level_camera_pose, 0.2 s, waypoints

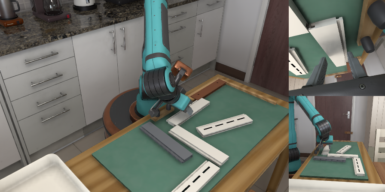R 144 586 805, 46 77 45, -70 0 72, 45. Camera 1377, 0 55 84, 100 1 0
R536646451546577545430500572045

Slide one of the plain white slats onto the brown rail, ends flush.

R525647441536586536430500572016
